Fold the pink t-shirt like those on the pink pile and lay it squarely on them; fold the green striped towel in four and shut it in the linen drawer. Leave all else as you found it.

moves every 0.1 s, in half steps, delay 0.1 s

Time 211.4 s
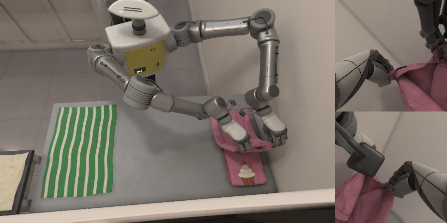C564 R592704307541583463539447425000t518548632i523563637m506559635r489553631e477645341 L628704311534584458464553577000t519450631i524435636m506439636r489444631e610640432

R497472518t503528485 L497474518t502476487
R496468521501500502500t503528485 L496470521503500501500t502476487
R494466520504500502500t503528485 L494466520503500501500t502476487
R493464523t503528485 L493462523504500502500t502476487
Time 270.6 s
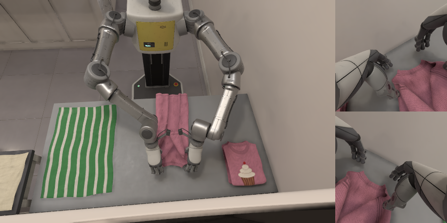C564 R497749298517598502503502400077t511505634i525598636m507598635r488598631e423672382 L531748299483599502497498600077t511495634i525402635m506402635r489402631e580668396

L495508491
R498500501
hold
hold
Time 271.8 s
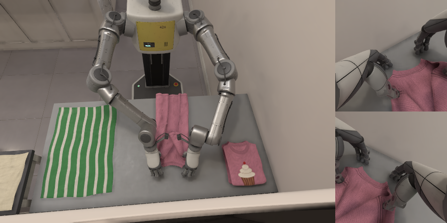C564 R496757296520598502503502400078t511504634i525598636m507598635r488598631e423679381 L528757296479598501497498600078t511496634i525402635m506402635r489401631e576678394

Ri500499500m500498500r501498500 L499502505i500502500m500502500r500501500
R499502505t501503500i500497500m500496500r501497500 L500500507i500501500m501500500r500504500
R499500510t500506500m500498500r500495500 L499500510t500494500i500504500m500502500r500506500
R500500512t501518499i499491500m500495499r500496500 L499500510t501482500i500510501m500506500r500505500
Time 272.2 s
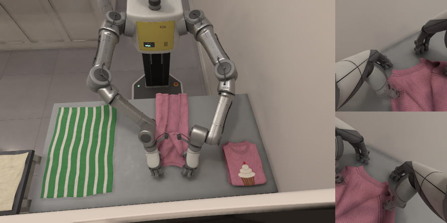C564 R496758297520598502503502400074t511505634i525596636m507596635r489596631e423680381 L528758296479598501497498600076t511495634i525403635m507402635r489404631e577679394

R498500513t501521499i499488500m500493500r500496500 L500500512t501478499i500512500m500508500r500504500
R499498510t502529495i499482498m500488499r500495500 L500500512t502471496i499517499m500511499r500505500
R499498510t502526494i499482497m500486499r500492500 L498500513t502467491i499521496m500515498r500507500
R499498510499500498500t500513497i500488498m500488499r500490500 L499498510t501476493i499518497m500515498r500509500
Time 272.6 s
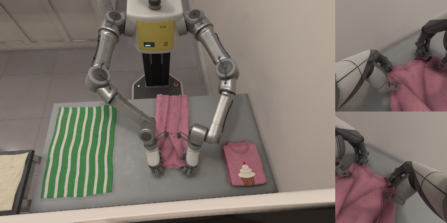C564 R496758299520598502503502400034t516532632i524579635m507586635r489590631e422680381 L528758298479598501497498600036t515469632i524420635m507413635r489410631e578677394

R497498511497500499500t498500501i500495500m500491500r500489500 L498498513497500499500t499493498i500510498m500512499r500511500
R498496513496500500500t497493503r500489500 L498496513496500500500t497506503i500502500m500507500r500512500
R498496513493500500500t498494502m500497500r500491500 L498496513493500500500t497509504i501499501m500503501r500507500
R498496513492500498500t498494502i501502501m500499501r500496500 L498496513492500498500t497509503i501497501m500500501r500504500
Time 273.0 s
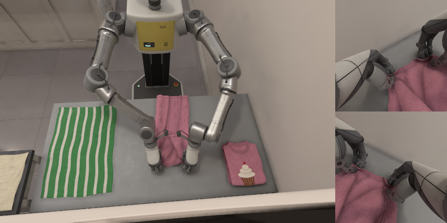C564 R496758300520598500503500400021t516536632i524571634m507575634r489576631e420680382 L528758300479598499497500600011t518458630i524433633m507428633r489423631e579675395

R498496513490500499500t499493502i501503501m500501501e491504501 L497494514490500499500t498510503i501496502m500499501r500502500e495478499
R498496513490500499500t499496501r500499500 L497494514491500501500t498510503i500495502r500501500
R499496514491500501500t500505499i500498500m500499500r500497500 L499496514491500501500t499505502m500500501r500502500
R499500514493500500500t501516496i499492499m500495499 L499498514493500500500m500499501r500504500
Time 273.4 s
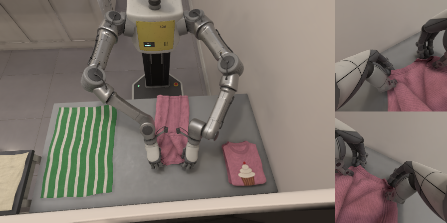C564 R496757302521598493503493400028t515530634i525574635m507575635r489573631e417680382 L528757301479598493497507600025t515469634i525428635m507427635r489426631e579669395

R500498512495500499500t502525491i499486496m500492497 L499498514495500499500t501491498i500505499m500502500r500506500
R497500511t503527489i498484495m499491497r500498500 L498498513497500499500t502479494i499513497m500506498r500505500
R499498510t501519492i499488496m499492498r500497500 L498498513t503469488i498519494m500510497
R499498510t500515493r500497500 L498498513t502474489i498516495m500509497r500502500
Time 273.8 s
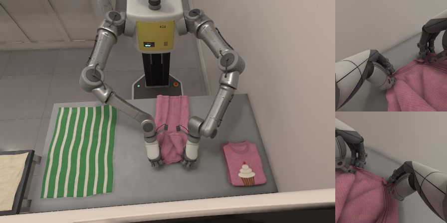C564 R496757304521597490503489401000t519549628i524564633m506567633r489570631e414681382 L528757303479597489497510599005t518455630i524436633m507431634r489432631e579665396

R500498512t501516493i499487496m500494499r500496500 L498498513t501481491i499513495m500507498r500503500
R499500510t501517492i498485495m500494498 L497500511t501481491i499514495m500504499r500504500
R499500510t501518492m500493498r500497500 L497500511t501481490i498516494m499504499r500504500
Rt501518491i498484494m500493498r500497500 Lt501481490r500504500
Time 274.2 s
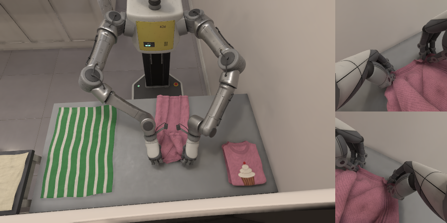C564 R496757306521597490503489401000t519550629i524565634m506566633r489565631e413682383 L528757305479597489497510599000t519450630i524436634m507439632r489436631e579663396

Rt501519491i499483494m500492498 Lt501480490i498518494m500504499
Rt501519490r500498500 Lt501480490r500502500
Rt501520490i498482493m500492497r500498500 Lt502479489i498518493m500503499
Rt502520490m500491496 Lt502479489i497519492m500504499r500502500
Rt502521490 Lt502479489m500505499
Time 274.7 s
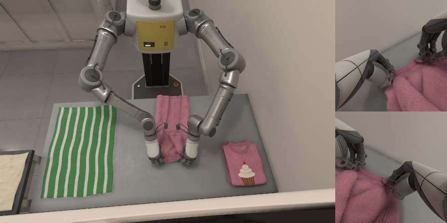C564 R496757306521597490503490401000t519550630i525565635m506565635r489562631e413682383 L528757305479597490497510599000t519450630i525436635m506440632r489439632e579663396

Rt502521490i497482493r500499500 Lt502479489
Rt502521490 Lt502478489r500501500
Rt502521489m500490496 Lt502478489
Rt502521489i498480492 Lt502478489i497520492r500501500
Rt502521489r500499500 Lt502478489m499505498
Rt502521489m499490496 Lt502478489r500501500
Rt502521489 Lt502477488i498521492m500506498
Rt502521489 Lt502477488r500501500
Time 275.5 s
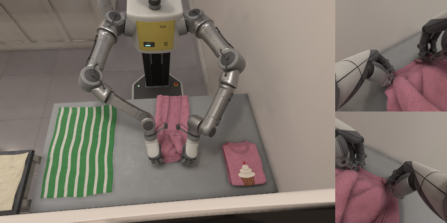C564 R496757306521597490503490401000t519551630i526565635m507566635r489560631e413682383 L528757305479597490497510599000t519449631i524436635m506441633r489442632e579663396

R501498502t502521489 Lt502477487i497522491r500501500
Rt502521489 Lt502477488m500507497r500502500
Rt502521489 Lt502477488
Rt502521489 Lt502476488
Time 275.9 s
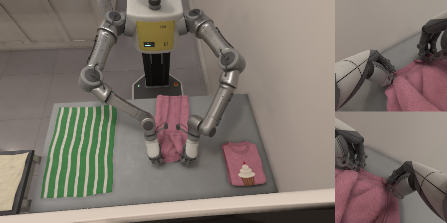C564 R496757306521597490503490401000t519550630i526565635m506565635r489560631e413682383 L528757305479597490497510599000t519449631i527437636m507441634r489443632e579663396

Rt502521489 Lt502476487
Rt502521489 Lt502476487i494521491
R499494503t502521489 L499494503t502476487
R500486500t502521489 L499486503t502476487
R501478497t502522489 L500478500t502476487i495522491
R501472497t502522489 L499470498t502476487
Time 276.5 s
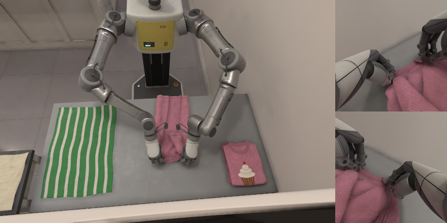C564 R496757306521597491503490401000t519550630i526565635m506565635r489560631e413681383 L528757305479597490497510599000t519448631i526437636m507441634r489444632e579663396

R499466498t502522489 L501466497t502476487
R499462498t502522488m500489495r500499500e504472500 L502460499t502476487i498523490m499507497r500501500
R499460498t502522488i496480492 L500458500t502475487
R500456500t502522488 L499454503t502475487
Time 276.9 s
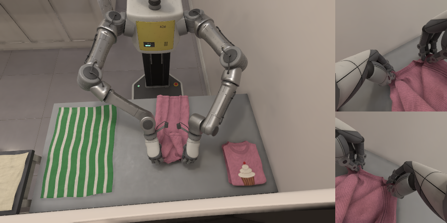C564 R496751305522597490503490401000t519551630i526565635m506566635r489560631e413677383 L528750304480597490497510599000t519449631i523436636m506442634r489444632e581660397

R499452503t502522488 L499452505t502475487
R500448507t502522488 L499446510t503475487m500507497
R499446514t502522488 L499444514t503475486i499524490
R497446518t502522488e496462505 L500444519t503475486
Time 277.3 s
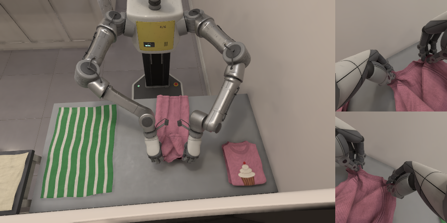C564 R497741305522597490503490401000t519551630i526565635m507565635r489559631e412670383 L528741304479597489497510599000t519449632i522436636m506442634r489445632e583655399

R499446522t502522488 L499444522t503475486e506466513
R498448524t502522488 L498446524t503475486e504464514
R499450526t502522488 L498448527t503474486e509470515
R501454528t502522488 L498452527t503474486
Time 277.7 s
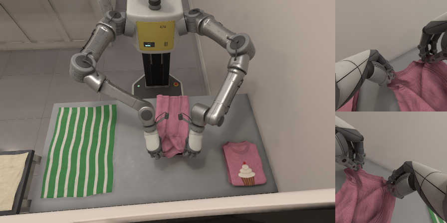C564 R496731309522597490503489401000t519551630i526565635m507565635r489559631e410662385 L529730308479597489497510599000t519449632i522437636m506443634r489445632e585647403

R501458528498500501500t502522488 L499456529t503474486
R500462531t502522488 L500460531497500499500t503474486r500501500
R499466533496500500500t502522488 L497462534496500500500t503474486
R497468534t502522488 L499466536496500500500t503474486
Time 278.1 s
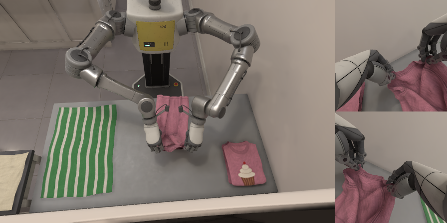C564 R497723314521597489503488401000t519551630i526565635m507565635r489559631e407656386 L529721313479597488497511599000t519449632i522436636m506443634r489445632e587639407

R499472533496498500500t502522488 L499472536495500499500t503474486
R501476532496500500500t502522488 L499476533495500499500t503474486
R500482531496500500500t502522488 L497480530t503474486
R499486526496500500500t502522488e496488505 L499484526497500499500t503474486
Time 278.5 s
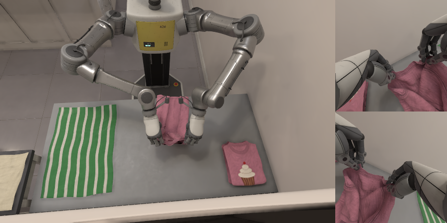C564 R496717320521597486503485401000t519551630i526565635m507565635r489559631e404653388 L528715319480597484497515599000t519449632i522436636m506443634r489446632e589632412

R500488519t502522488 L501488521497500499500t503474486
R500492512497500499500t502522488 L499494514t503474486
Rt502522488 Lt503474486
Rt502522488 Lt503474486
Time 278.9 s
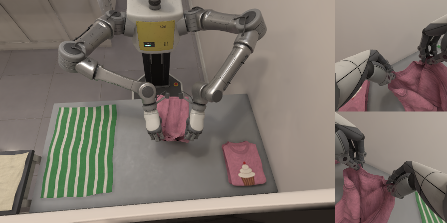C564 R497715324521596483503482402000t519551630i526565635m507566635r489559631e403651389 L529713323480596483497517598000t519449632i522436636m506443634r489446632e590629415

R498498501t502522488 Lt503474486
Rt502522488 Lt503474486
Rt502522488 Lt503474486
Rt502522488 Lt503474486
Rt502522488 Lt503474486
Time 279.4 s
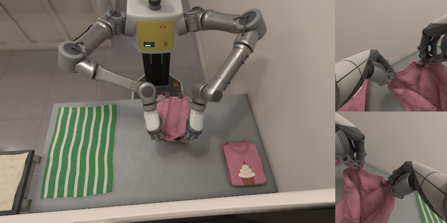C564 R497715324521596483503482402000t519551630i526565635m507566635r489559631e402651389 L528713323480596483497517599000t519449632i522436636m506443634r489446632e590629415

Rt502522488 Lt503474486
Rt502522488 L499498503t503474485m500507496
Rt502522488 Lt503474485
Rt502522488 Lt503474486
Rt502522488 Lt503474486
Rt502522488 Lt503474486
Rt502522488 Lt503474486
Rt502522488 Lt503474486
Rt502522488 Lt503474486
Rt502522488 Lt503474486
Rt502522488 Lt503474486
Rt502522488 Lt503474486
Rt502522488 Lt503474486
Rt502522488 Lt503474486
Rt502522488 Lt503474486 B495500500
Rt502522488 Lt503474486 B484501500
Rt502522488 Lt503474486 B469502500
Rt502522488 Lt503474486 B455502500
